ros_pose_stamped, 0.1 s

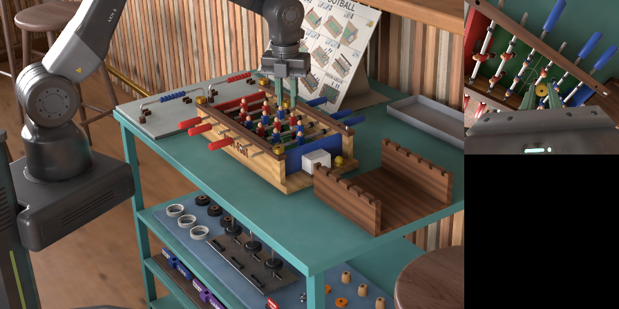R 536 -296 135, 0 0 -100, 33 -94 0, 23. Base. Camera -849 -1341 897, 66 59 -46, 64 -77 -7
pose: {position: {x: 0.5355, y: -0.2961, z: 0.1350}, orientation: {x: -0.986, y: -0.168, z: 0.001, w: 0.002}}
gripper: {position: 0.0231}
base: {forward: 0.0000, left: 0.0000, turn_left: 0.000}

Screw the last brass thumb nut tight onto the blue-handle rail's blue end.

pose: {position: {x: 0.5400, y: -0.3539, z: 0.1349}, orientation: {x: -0.974, y: -0.228, z: -0.003, w: -0.002}}
gripper: {position: 0.0003}
base: {forward: 0.0000, left: -0.0001, turn_left: 0.000}
